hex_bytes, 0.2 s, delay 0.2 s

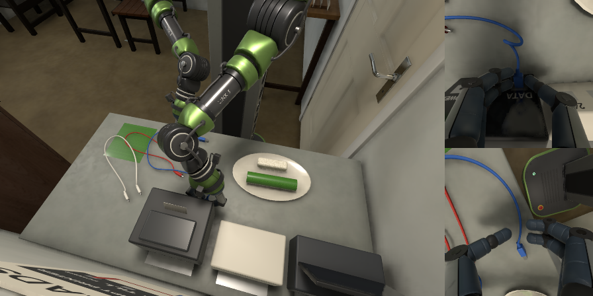R -124 611 490, 0 100 0, 57 0 82, 20, tips 0 -19 130, 12 18 131, -12 18 131. L -46 586 207, -7 99 -9, 91 2 -41, 17, tips 0 18 145, 12 -17 146, -12 -17 146. Base. Camera 635, 0 83 55, 100 0 0

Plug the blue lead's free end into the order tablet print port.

802800840800800800E3C80080F7F08008008008008008008307F86F3800800800C5C800800800800811802800800800800800800
